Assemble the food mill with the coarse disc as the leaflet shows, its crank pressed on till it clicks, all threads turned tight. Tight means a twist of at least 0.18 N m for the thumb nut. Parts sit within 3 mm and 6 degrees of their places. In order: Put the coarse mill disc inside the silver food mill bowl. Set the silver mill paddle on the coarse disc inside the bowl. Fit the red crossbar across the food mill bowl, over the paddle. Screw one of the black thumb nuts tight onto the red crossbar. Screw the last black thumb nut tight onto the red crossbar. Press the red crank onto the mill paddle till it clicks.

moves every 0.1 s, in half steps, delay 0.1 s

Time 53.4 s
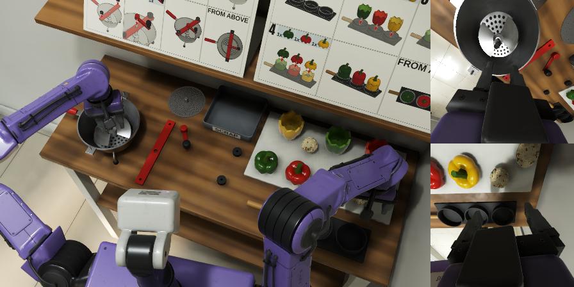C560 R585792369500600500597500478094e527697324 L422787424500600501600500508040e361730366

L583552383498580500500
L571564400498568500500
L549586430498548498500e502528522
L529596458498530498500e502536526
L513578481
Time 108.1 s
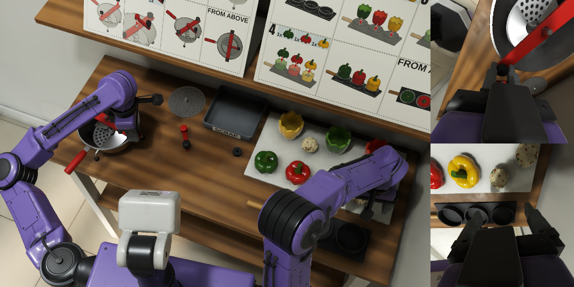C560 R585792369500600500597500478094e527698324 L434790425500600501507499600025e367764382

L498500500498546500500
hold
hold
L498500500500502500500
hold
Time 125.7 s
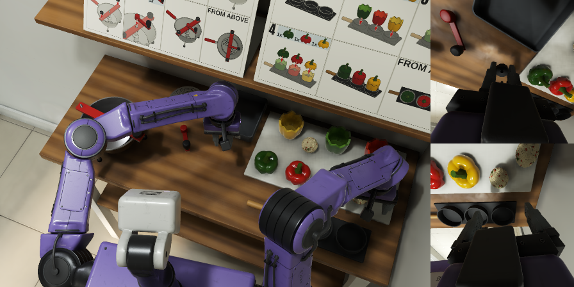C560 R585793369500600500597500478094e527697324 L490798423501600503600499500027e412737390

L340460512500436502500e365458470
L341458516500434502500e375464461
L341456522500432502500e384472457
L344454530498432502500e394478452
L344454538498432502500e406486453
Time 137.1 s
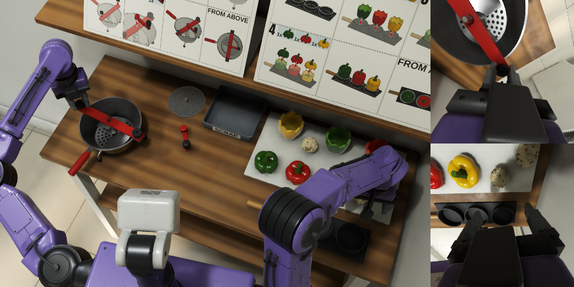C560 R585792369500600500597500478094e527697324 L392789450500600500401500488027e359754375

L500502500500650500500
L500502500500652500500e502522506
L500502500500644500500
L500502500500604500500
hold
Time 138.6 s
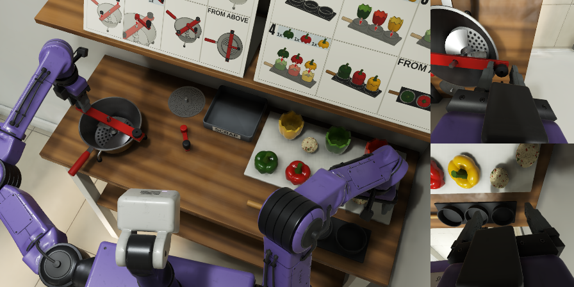C560 R585792369500600500597500478094e527697324 L392790451500600500407500537038e360756376

L500500500500358500500e498486496
L502500500500356500500
L500500500500356500500
L500500500500356500500
L500498500500358500500e500482496
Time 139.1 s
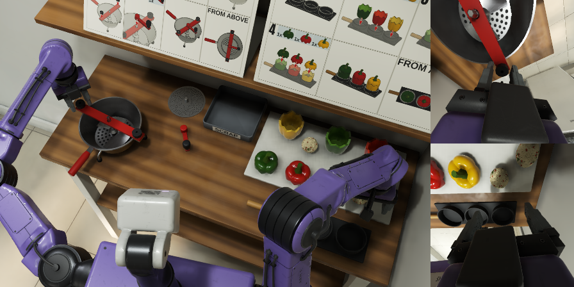C560 R585792369500600500597500478094e527697324 L392790451500600500421500439038e359753375

L500498498500358500500
L500500500500356500500
L500500500500356500500e500482494
L500500500500356500500
L500500500500358500500
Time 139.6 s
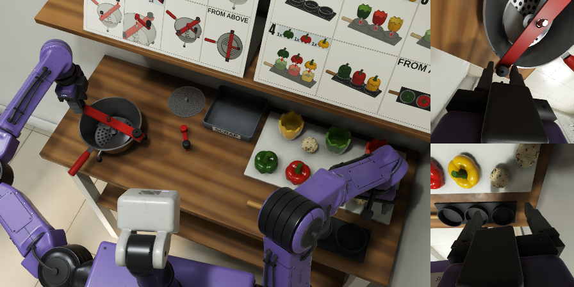C560 R585792369500600500597500478094e527697324 L392790451500600501512501401038e359749374

L500500500498358500500e504482498
L500498500498356500500
L500498498500356500500
L500500498500356500500e502482494
L500500498500358500500
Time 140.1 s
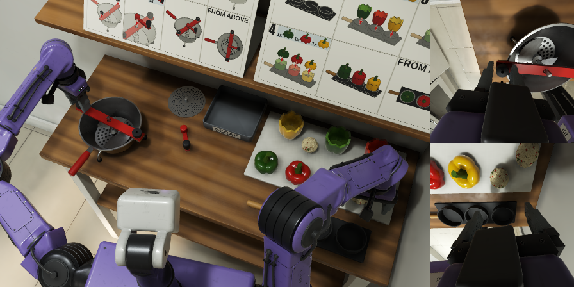C560 R585793370500600500597500478094e527697324 L392790450500600500592500460038e360744373

L500500500500356500500
L500498502500356500500e506480496
L500498500500356500500
L500500500500364500500
L500500500500404500500
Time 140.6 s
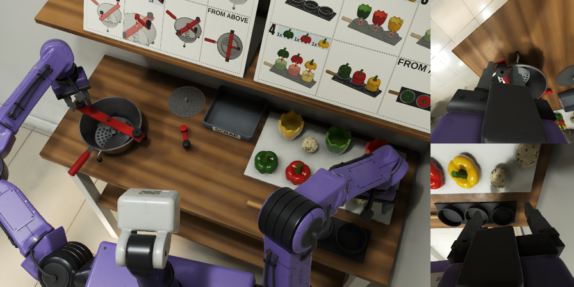C560 R585792369500600500597500478094e527697324 L392790450500600500582500558038e361740373

L500500500500448500500
hold
hold
hold
hold
L500500498500500500462
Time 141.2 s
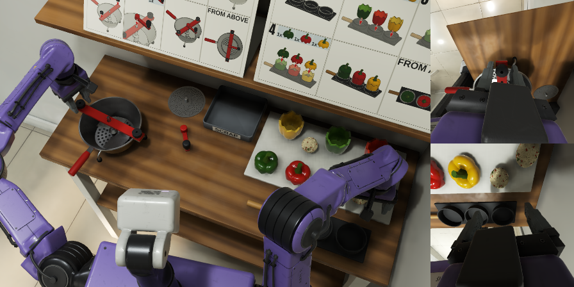C560 R585792369500600500597500478094e527697324 L392790451500600500566500575038e362738372

L500498498500508500500
L500498500500546500500e496514504
L500498500500590500500
L500498500500624500500
L500498500500638500500
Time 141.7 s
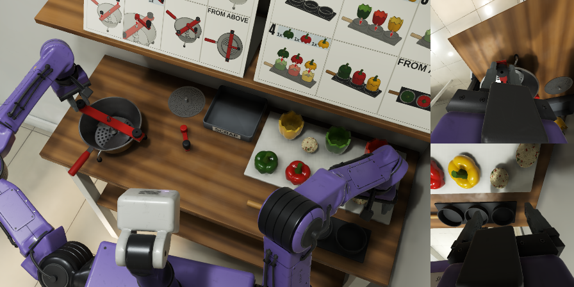C560 R585792369500600500597500478094e527697324 L392790451500600500590500543026e361741373

L500498500500644500500e494522504
L500498500500644500500
L500498498500644500500
L500498498500644500500e494524504
L500498498500644500500
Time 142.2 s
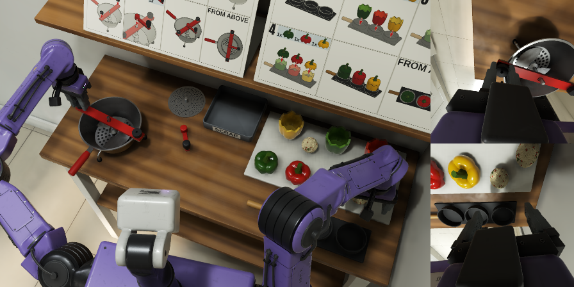C560 R585792370500600500597500478094e527697324 L392790451500600500583500444026e360745373

L500500500500644500500
L500500500500642500500e498524506
L500498500500642500500
L500498500500642500500
L500498500500644500500
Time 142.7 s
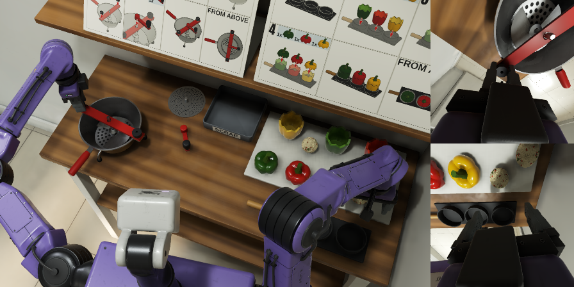C560 R585793369500600500597500478094e527697324 L392790451500600500495500400026e359750374

L500498500500644500500e500520506
L500498500500644500500
L498500500500644500500
L500498498500644500500
L500498498500644500500e500520502
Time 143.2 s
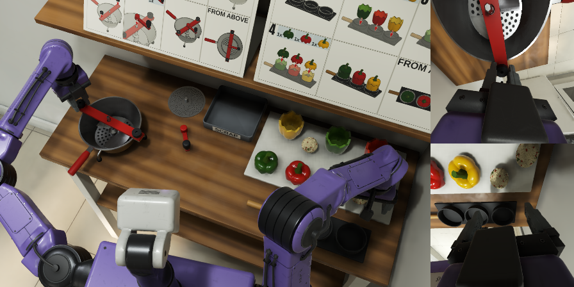C560 R585792370500600500597500478094e527697324 L392790451500600500411500454026e359753375

L500498498500644500500
L500500500500644500500
L500500500500642500500
L500498500500642500500e502522504
L500498500500636500500
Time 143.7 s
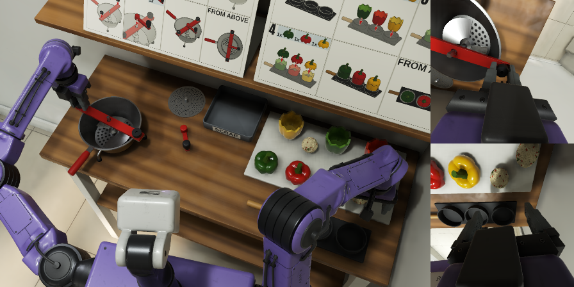C560 R585792369500600500597500478094e527697324 L392790451500600500415500552026e359757376

L500500500500598500500
L500500498500554500500
hold
hold
hold
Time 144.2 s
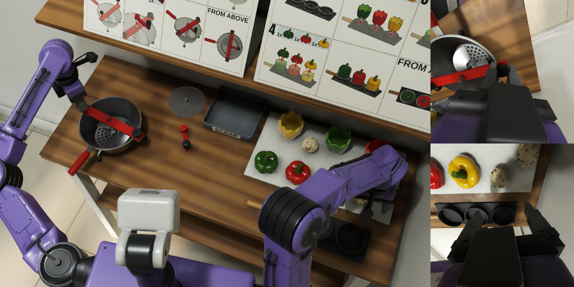C560 R585793370500600500597500478094e527697324 L392790451500600500445500584026e360759377

hold
L502498498500498500512
L502498498500490500500
L502498500500450500500
L500500500500402500500
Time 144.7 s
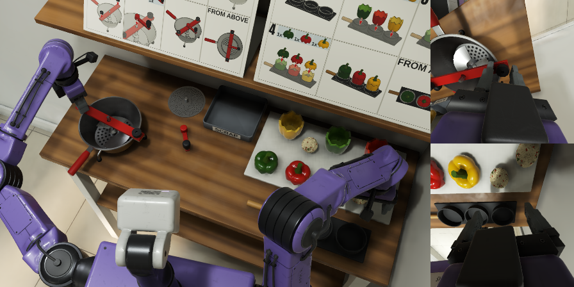C560 R585792369500600500597500478094e527697324 L392790450500600500439500580038e360759377

L500500500500366500500e498484496
L500500500500350500500
L500500500500346500500
L500498500500346500500e498482494
L500498500500346500500
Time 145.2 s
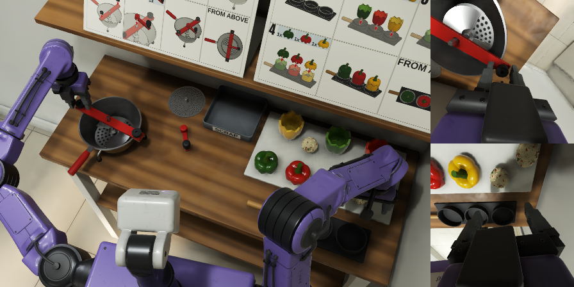C560 R585792369500600500597500478094e527697324 L392790450500600500401500489038e359755376

L500500500500346500500
L500500500500346500500
L500500500500346500500e500482496
L500500498500346500500
L500500500500346500500
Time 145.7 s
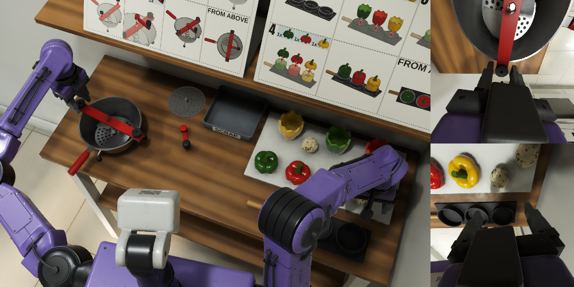C560 R585792369500600500597500478094e527697324 L392790450500600500466500406038e359750375

L500500500500346500500e502482496
L500498500500346500500
L500498500500346500500
L500498500500346500500e504480498
L500500500500346500500
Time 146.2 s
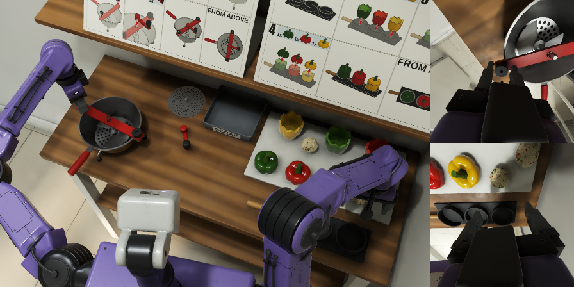C560 R585792369500600500597500478094e527697324 L392790451500600500569500428038e360746374

L500500498500346500500
L500500500500346500500e504478494
L500498500500346500500
L500500500500346498500
L500500500500354498500e506478496
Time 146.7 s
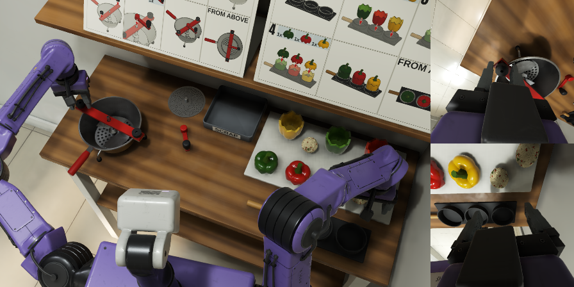C560 R585792369500600500597500478094e527697324 L392790450500600500595500530038e361741373

L500500500500396500500
L500498498500444500500
hold
hold
L500500500
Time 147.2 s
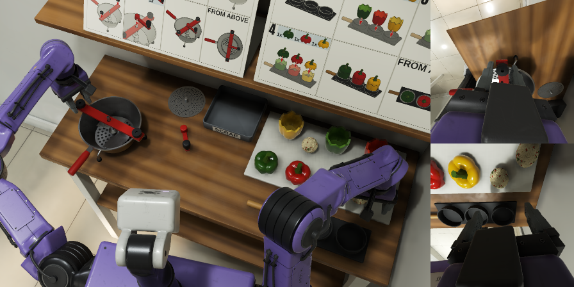C560 R585792369500600500597500478094e527697324 L392790450500600500572500570038e361739372

hold
L500500500500500500462
L500500500
L500500500500526500500
L500500500500574500500
L500500500500618500500e494522504
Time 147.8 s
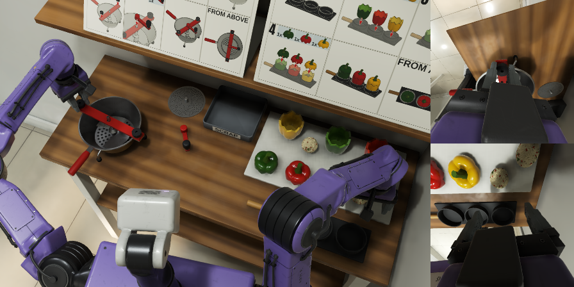C560 R585792369500600500597500478094e527697324 L392790450500600500576500565025e361740372

L500500500500644500500
L500500500500652500500
L500500500500654500500e494526506
L502500500500654500500
L502500500500654500500
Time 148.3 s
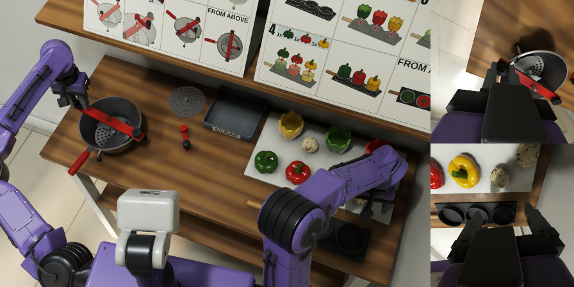C560 R585792369500600500597500478094e527697324 L391790450500600500595500468025e360745373

L502500500500654500500e496524504
L502500500500654500500
L504500500500654500500
L504500500500654500500e498522504
L504500498500656500500
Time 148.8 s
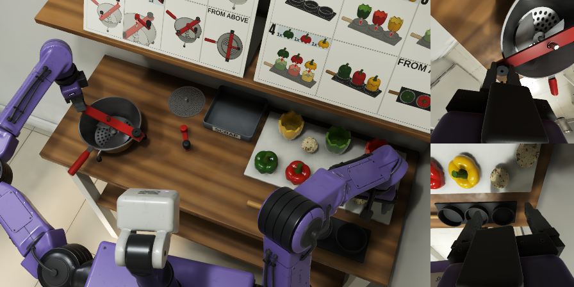C560 R585792370500600500597500478094e527697324 L391790451500600500514500401025e359749374

L504500498500656500500
L504500498498656500500e500520504
L504500498498654500500
L504500498498654500500
L504500498498654500500e502524506
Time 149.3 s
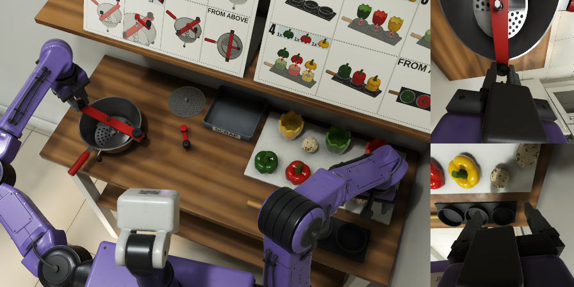C560 R585792370500600500597500478094e527697324 L391790451500600500417500444025e359753375

L504500498500654500500
L502500498500654500500
L502500498498654500500
L502500498500654500500e505524510
L502500498500628500500
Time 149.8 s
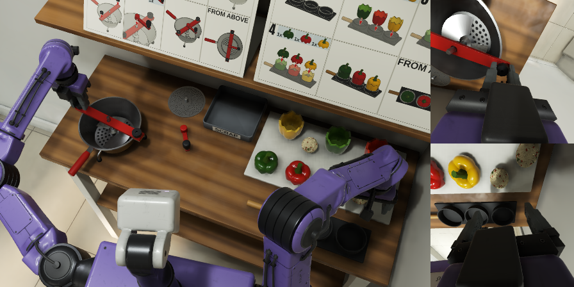C560 R585793370500600500597500478094e527697324 L392790451500600500408500540025e359757376

L500500498500582500500
hold
hold
hold
hold
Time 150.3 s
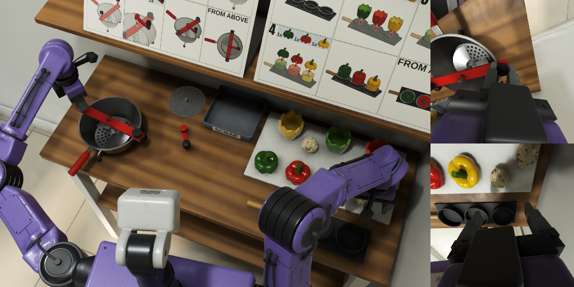C560 R585793369500600500597500478094e527697324 L392790451500600500445500584025e360760377

L500500500500498500513
L500500500500492500500
L500500500500452500500
L500498500500408500500
L500498498500372500500
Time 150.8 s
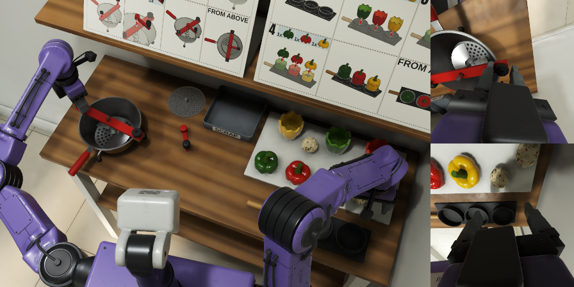C560 R585792369500600500597500478094e527697324 L392790451500600500428500570038e360758376

L500498498500358500500e498482496
L500500500500356500500
L500500500500354500500
L500500500500354500500
L500500500500354500500e500480496
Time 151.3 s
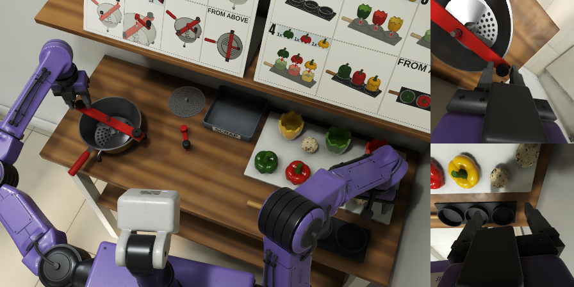C560 R585792369500600500597500478094e527697324 L392790450500600500401500484038e359755376

L500500500500354500500
L500500500500354500500
L500500500500354500500e502484500
L500498500500354500500
L502500500500354500500
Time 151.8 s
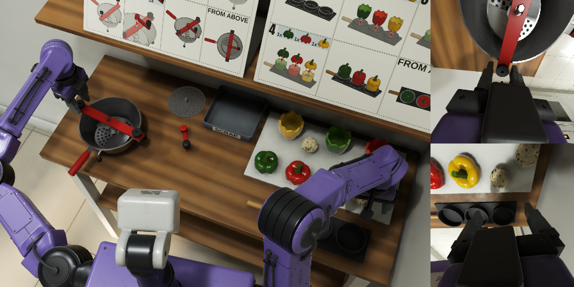C560 R585792369500600500597500478094e527697324 L392790451500600500475500403038e359750375

L500498500500354500500
L500500498500354500500e502484498
L500500498500354500500
L500500498500356498500
L500498500500356500500
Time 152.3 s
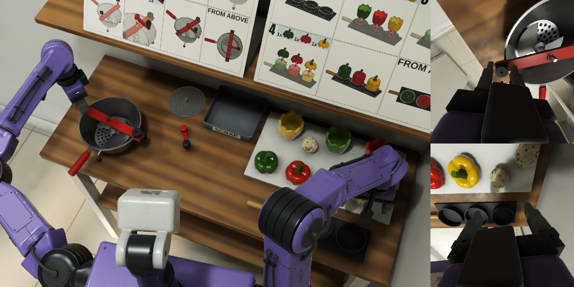C560 R585792369500600500597500478094e527697324 L392790450500600500572500430038e360746374

L500498500500354500500e504480496
L500500500500354500500
L500500500500354500500
L500500500500354500500e506480496
L500498500500354500500
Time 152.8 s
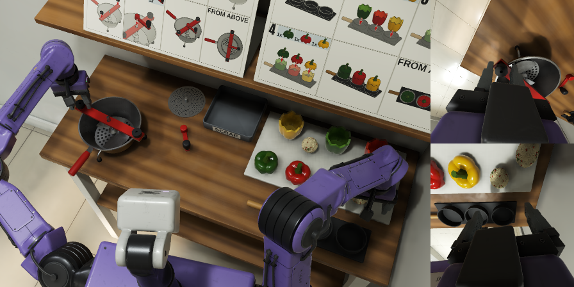C560 R585792369500600500597500478094e527697324 L392790450500600500596500528038e361741373

L500500500500354500500
L500500500500354500500e508476495
L500500500500362500500
L500500500500402500500
L500498500502446500500
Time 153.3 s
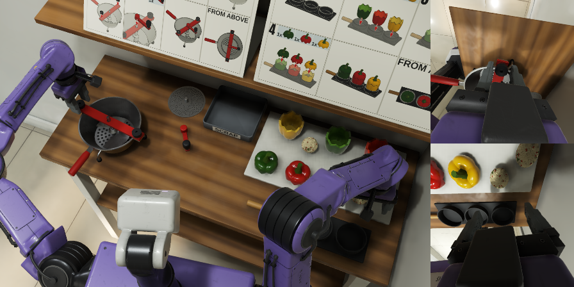C560 R585792369500600500597500478094e527697324 L392790451500600500529500596038e362736372

hold
hold
hold
hold
L500500500498502500462
L500500500498510500500
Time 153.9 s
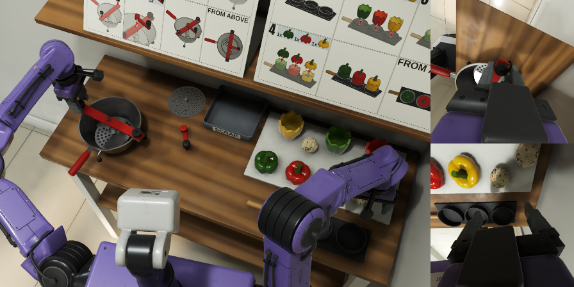C560 R585792369500600500597500478094e527697324 L392790451500600500521500598037e362736372

L500502500500548500500
L500502500500586500500e492520503
L500500500500596500500
L500500500498580500500
L500500500500562500500
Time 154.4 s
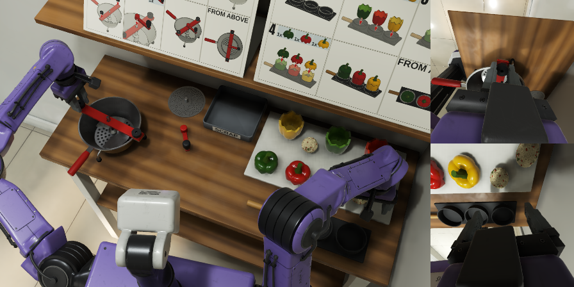C560 R585792369500600500597500478094e527697324 L392790450500600500560500580025e361739372

L500500500500552500500
L500500500500548500500
L500500500500552500500e496514504
L500500500500580500500
L500500500500610500500
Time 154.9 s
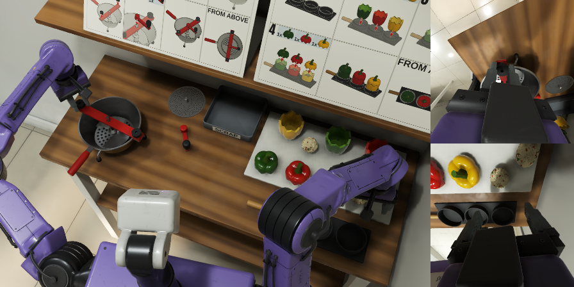C560 R585792369500600500597500478094e527697324 L392790450500600500586500551025e361741372

L502500500500634502500e496522506
L502500500500642502500
L502500500500644500500
L502502500500646500500e496522506
L502500500500646500500
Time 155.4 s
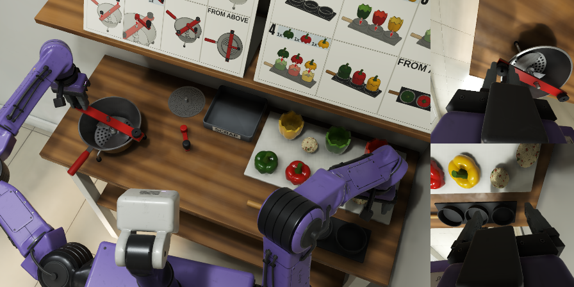C560 R585792370500600500597500478094e527697324 L391790450500600500591500459025e360745373

L502500500500646500500
L504500500500646500500e498524506
L504500500500646500500
L504500498500646500500
L504502498500646500500
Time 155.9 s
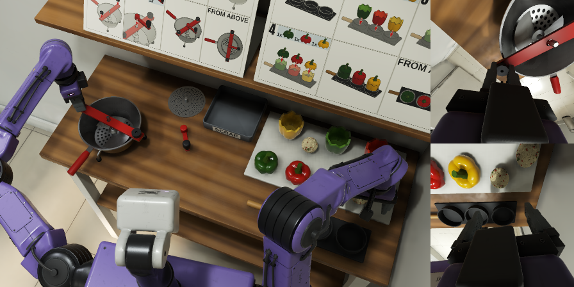C560 R585792370500600500597500478094e527697324 L391790451500600500510500400025e359749374

L504500498500646500500e498520502
L504502498500646500500
L504502498500646500500
L504502498500646500500e500522506
L504502498500648500500
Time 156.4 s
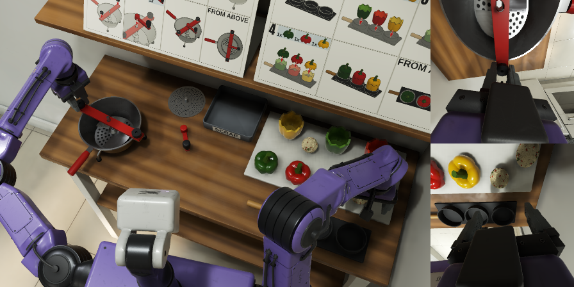C560 R585792370500600500597500478094e527697324 L391790451500600500418500442025e359753375

L502502496500648500500
L502502498500646498500
L502502496500646500500e500524504
L502502498500646500500
L502500498500638500500
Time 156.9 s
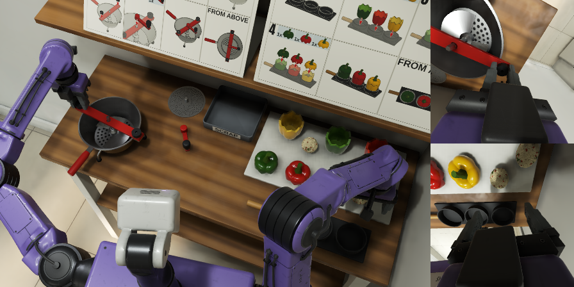C560 R585793370500600500597500478094e527697324 L392790451500600500410500543025e359757376

L502502498498600500500
hold
hold
hold
hold
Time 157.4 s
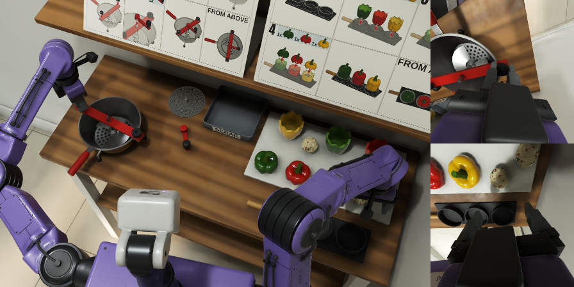C560 R585792369500600500597500478094e527697324 L392790451500600500445500583025e360759377

L502500498500500500513
L502500498500492500500
L500500498500452500500
L500500500500406498500e498492498
L500500500500370498500
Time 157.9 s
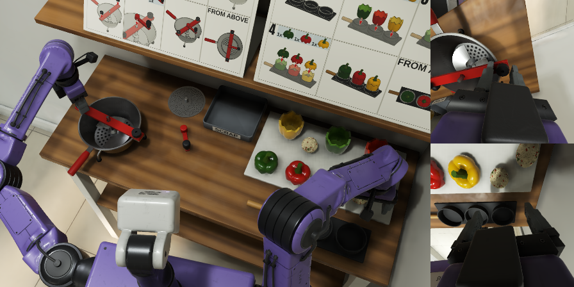C560 R585792369500600500597500478094e527697324 L392790450500600500434500576038e359758376

L500500500500356500500
L500500500500354500500
L500498498500352500500e498482494
L500498498500352500500
L500500500500352500500
